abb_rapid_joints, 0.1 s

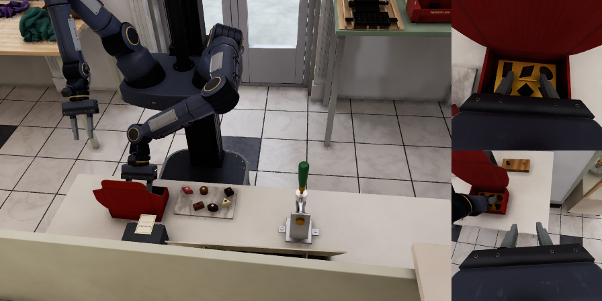R joints 5 19 -11 136 162 15 -14, 437 -243 942, 63 14 -77, 21 -98 -1, 40. L joints 6 86 43 90 47 -65 103, 580 -31 794, 64 1 -76, 2 -100 0, 55. Torso joints 548. Base. Camera 1373 472 1835, -70 -17 -69, -16 98 -7
T_ROB_R: MoveAbsJ [5.3,19.2,-10.6,135.7,161.7,15.4,-13.5], vmax, fine, tool0;
T_ROB_R: g_MoveTo 39.6;
T_ROB_L: MoveAbsJ [6.1,86.3,43.0,89.7,46.8,-65.2,103.3], vmax, fine, tool0;
T_ROB_L: g_MoveTo 55.1;
Set_torso [548.4];
Set_base [0.0,0.0,0.0];

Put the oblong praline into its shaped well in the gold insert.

T_ROB_L: MoveAbsJ [5.9,83.4,44.4,93.2,48.9,-67.4,103.6], vmax, fine, tool0;
Set_base [-0.1,-0.1,0.0];
